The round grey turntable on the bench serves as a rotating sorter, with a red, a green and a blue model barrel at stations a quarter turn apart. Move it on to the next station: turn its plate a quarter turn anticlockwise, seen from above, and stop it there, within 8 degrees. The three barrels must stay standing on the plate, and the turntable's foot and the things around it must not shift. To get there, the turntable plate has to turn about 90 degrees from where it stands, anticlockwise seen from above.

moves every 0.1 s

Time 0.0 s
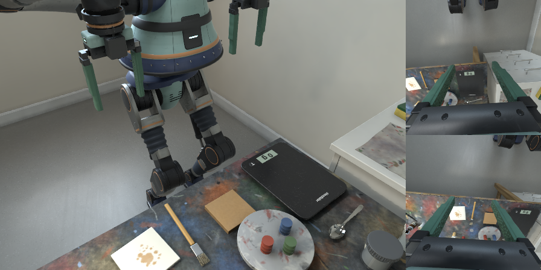C538 R459584383500600500580500560080e397539417 L527578440500600500580500560080e569535495

R500500500500500500460
R500502500498500498460
R499504501495499495460e485503508
R498507501492499491460
R499510502490498488460
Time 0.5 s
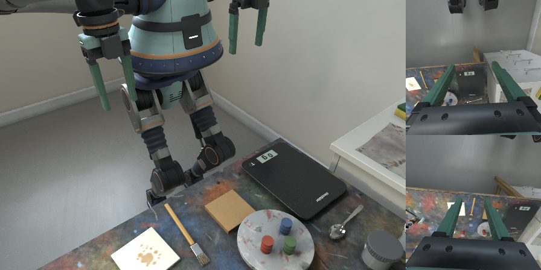C538 R458586383510599491579497561043e392541420 L527578440499600500580500560080e569535495

R499512502488498487460
R499512502488498487461
R499511502488498486500
R500512502488498486500
R500513503488499487500
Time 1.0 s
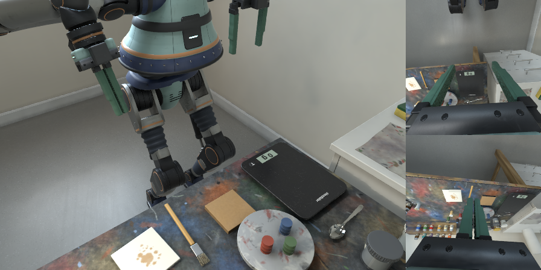C538 R458593384535589470576492565000e376557431 L527578440499600500580500560080e569535495

R500514503488499487500
R500515503487498487500
R500516503487498487500e484539537
R502519504488499486500e489539539
R505521503488500486500
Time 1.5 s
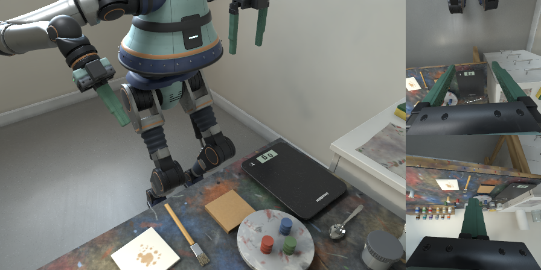C538 R458602386555568452572489568000e367577450 L527578440499600500580500560080e569535495

R511526502488500488500
R520530500489501490500
R530529498492501493500
R536520493
R537513489499500499500e520505461
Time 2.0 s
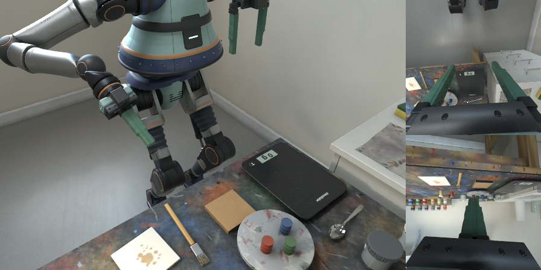C538 R472615384563553443571490569000e369586452 L527578440500600500580500560080e569535495

R534508487500500501500
R529504487e524511470
R528502486e528520477
R532501484501500502500e536525477
R537499482501500503500
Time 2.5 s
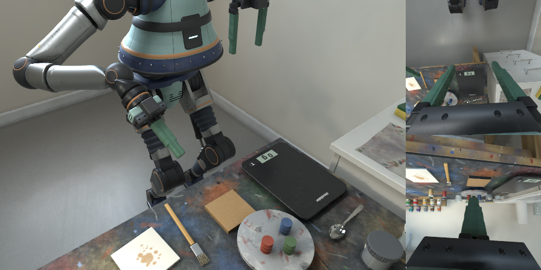C538 R489617376562554443572491569000e384595436 L527578440500600500580500560080e569535495

R541498480502500504500
R544498478502500505500
R545497477503500506500
R546497475503500506500
R545497475504500507500e557488475
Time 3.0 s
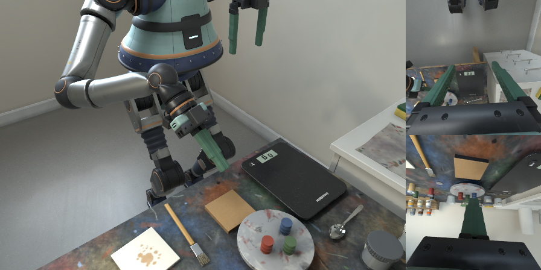C538 R514617364556563447572494569000e415602422 L527578440500600500580500560080e569535495

R543498475505501508500e553473473
R542497473505501509500e554465476
R541498473505502509500e557463483
R537497475505502509500e557463491
R528498480504502507500e547468497
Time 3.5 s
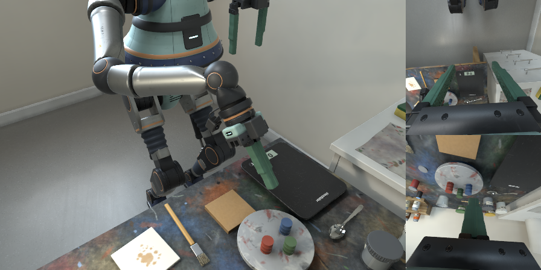C538 R537616352543577453574500567000e446584412 L527578440500600500580500560080e569535495

R516498487503501504500e530477500
R506500494
hold
hold
hold
hold
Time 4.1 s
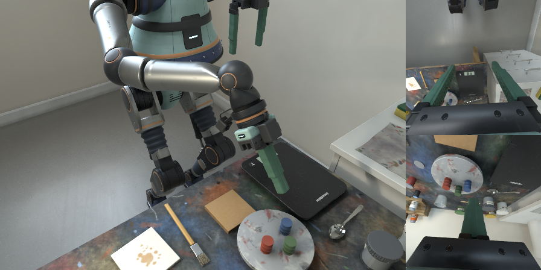C538 R539616349541579454574500567000e454579412 L527578440500600500580500560080e569535495

R497514499
R496528499
R496534499
R497532499
R498526500
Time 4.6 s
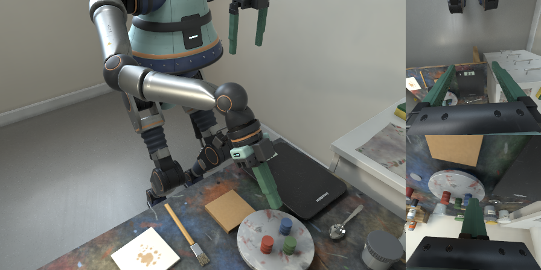C538 R538628349541579454574500567000e452584414 L527578440499600500580500560080e569535495

R500519500
R501512500
R499508500
R496504500
R492504500
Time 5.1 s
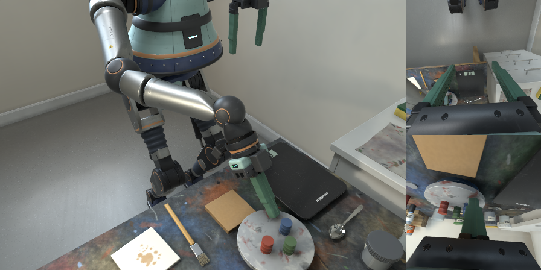C538 R537634349542578454574500567000e452586414 L527578440500600500580500560080e569535495

R487504499501500501500
R482504498
R480505495
R481505492
R482505489
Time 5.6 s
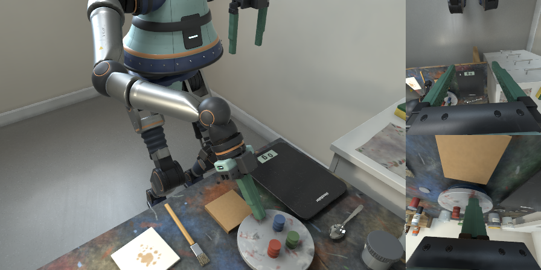C538 R529634347542578454574500567000e444587413 L527578440500600500580500560080e569535495

R484505487
R486505485
R488504483
R491504482
R494504482
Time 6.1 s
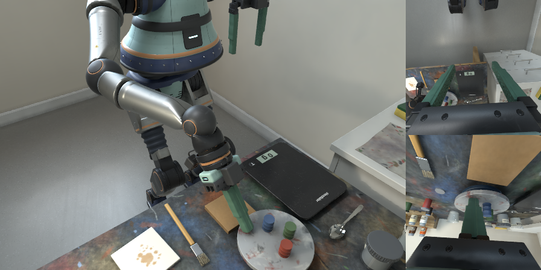C538 R522634339542578454574500567000e443585412 L527578440500600500580500560080e569535495

R497504486
R499504490
hold
R500504499
hold
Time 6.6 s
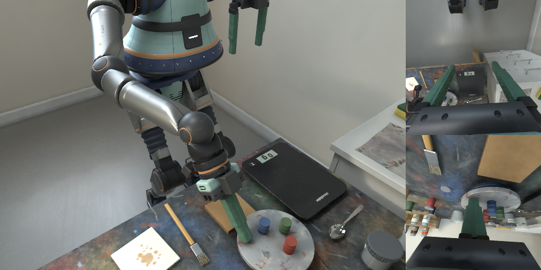C538 R521634335542578454574500567000e446584412 L527578440500600500580500560080e569535495

hold
R500501500
R500496501501500501540
R499484501500501500540
R498469503500501500540e492494497
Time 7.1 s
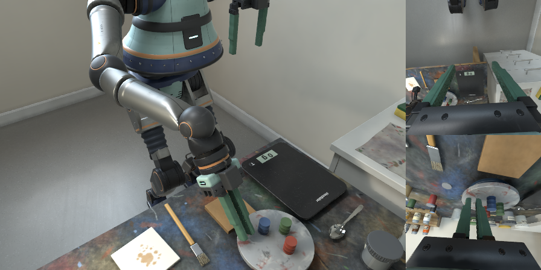C538 R521630335541579454575500566014e445582411 L527578440499600500580500560080e569535495

R492461509500500500540
R485458517500500500540
R477463525501500500540
R473470531501500500540
R474481529501500500535
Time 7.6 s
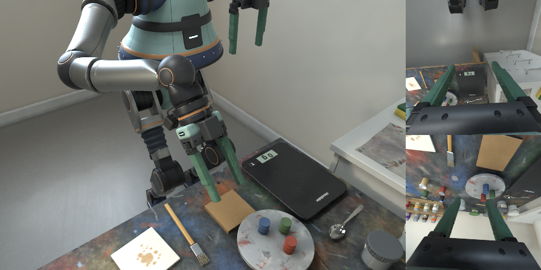C538 R511609347541578453575500566059e429579409 L527578440499600500580500560080e569535495

R480490523
R489496513
hold
hold
hold
